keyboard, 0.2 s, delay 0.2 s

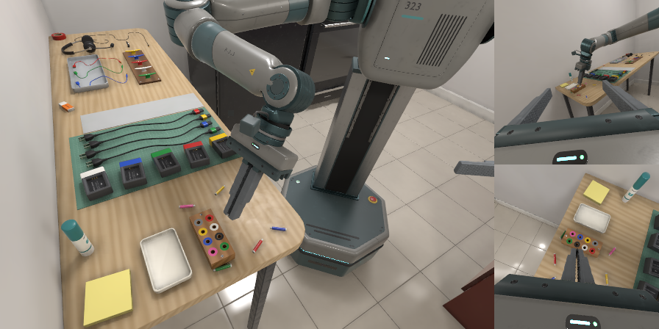R -4 436 322, -33 89 -32, -70 0 72, 5. L 399 299 268, -99 7 13, 14 8 99, 128. Camera 514, 4 69 73, 100 -6 0

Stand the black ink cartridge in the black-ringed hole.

R> f1 x5
